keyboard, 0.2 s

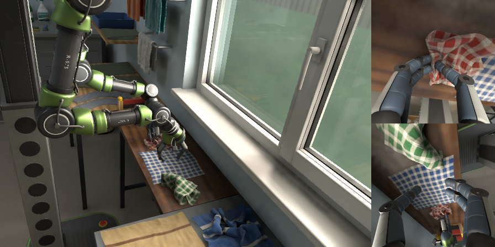R 11 703 988, -3 99 17, -98 0 -18, 47, tips 0 -33 146, 12 32 147, -12 31 147. L -86 804 1286, 0 100 0, 52 -1 -85, 4, tips 0 12 146, 12 -10 148, -12 -9 147. Base. Camera 822, 5 48 88, 99 -10 0

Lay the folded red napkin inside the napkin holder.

L> s1 x4 thumb 0 -4 -1 index 0 -2 0 middle 0 3 -1
